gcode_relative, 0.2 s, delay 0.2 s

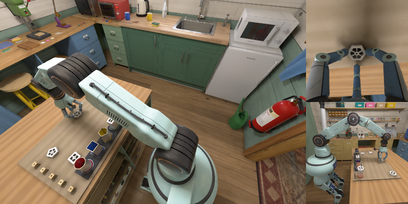R 620 -41 50, 0 -1 -100, 61 79 -1, 49, tips 0 -32 146, 28 16 147, -29 16 147. Base. Camera 2 141 669, 24 -57 -78, -92 -39 0

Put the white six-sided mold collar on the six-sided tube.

G91 G1 X0.4 Y-0.9 Z-7.6 A0.2 B-0.4 C-0.5 S56.6
